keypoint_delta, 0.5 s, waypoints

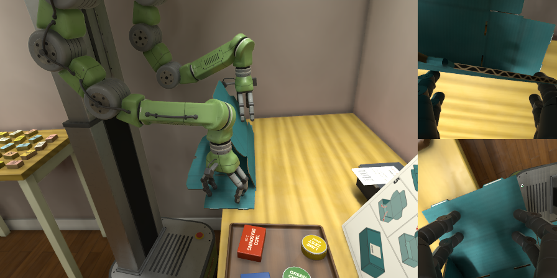R -2 503 638, 0 100 0, -89 0 46, 75, tips 18 -45 146, 18 45 147, -18 45 147, -18 -46 147. L 109 388 999, 1 100 0, 3 0 100, 126, tips 19 74 147, 18 -76 146, -18 -74 147, -18 74 147. Base. Camera 521, -5 44 89, 99 10 0

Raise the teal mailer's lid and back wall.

R499508499494500501502500497t500500500i500497501m500501500r500495501 L497578485511500493482500505t500500500i500502501 B500500500
